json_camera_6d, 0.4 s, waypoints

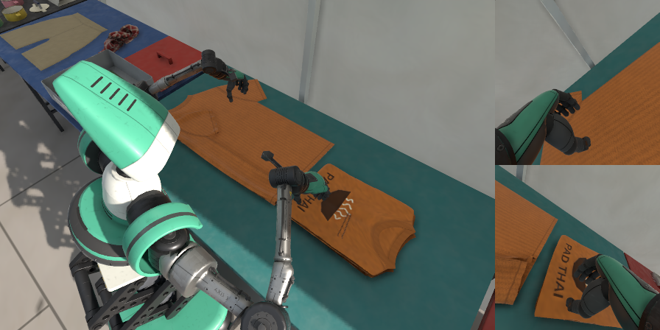R 182 96 938, 6 63 77, 83 -46 32, 42, tips 15 18 124, 21 75 125, 4 75 126, -12 76 122, -27 78 109. L -40 -287 1246, 5 63 77, -71 57 -42, 57, tips 15 -11 125, 21 -82 125, 4 -83 125, -13 -83 122, -28 -85 109. Base. Camera 902, -5 -63 -77
{"right": {"position": [0.182, 0.096, 0.938], "rotation": [-0.555, -0.622, 0.552, 0.830, -0.460, 0.316], "gripper": 0.042, "thumb": [0.015, 0.018, 0.124], "index": [0.021, 0.075, 0.125], "middle": [0.004, 0.075, 0.126], "ring": [-0.012, 0.076, 0.122], "little": [-0.027, 0.078, 0.109]}, "left": {"position": [-0.040, -0.287, 1.246], "rotation": [0.705, 0.526, -0.477, -0.708, 0.567, -0.422], "gripper": 0.057, "thumb": [0.015, -0.011, 0.125], "index": [0.021, -0.082, 0.125], "middle": [0.004, -0.083, 0.125], "ring": [-0.013, -0.083, 0.122], "little": [-0.028, -0.085, 0.109]}, "base": [0.000, 0.000, 0.000]}

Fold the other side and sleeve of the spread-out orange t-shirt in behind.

{"right": {"position": [0.184, 0.088, 0.944], "rotation": [-0.561, -0.617, 0.552, 0.826, -0.463, 0.321], "gripper": 0.039, "thumb": [0.015, 0.021, 0.124], "index": [0.021, 0.073, 0.125], "middle": [0.004, 0.071, 0.125], "ring": [-0.012, 0.073, 0.122], "little": [-0.027, 0.074, 0.109]}, "left": {"position": [-0.040, -0.293, 1.251], "rotation": [0.705, 0.525, -0.477, -0.708, 0.567, -0.422], "gripper": 0.053, "thumb": [0.015, -0.015, 0.125], "index": [0.021, -0.079, 0.125], "middle": [0.004, -0.080, 0.125], "ring": [-0.013, -0.080, 0.122], "little": [-0.028, -0.082, 0.109]}, "base": [0.000, 0.000, 0.000]}
